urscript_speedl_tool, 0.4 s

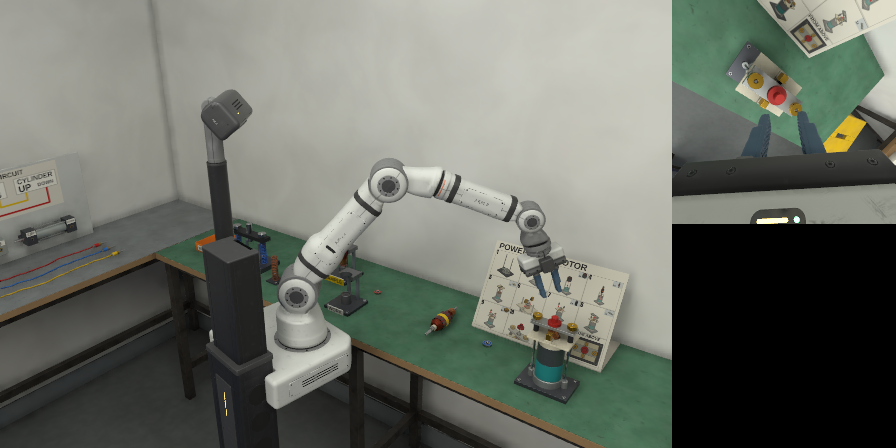R 554 792 1413, 33 94 -4, 94 -33 11, 32. Base. Camera 1899, -1 38 92, 100 3 0

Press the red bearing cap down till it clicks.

speedl(in_tool([0.003, -0.011, -0.058, -0.22, -0.05, 0.00]), a=5)
rq_move(181)
set_base([0.000, 0.000, 0.000])
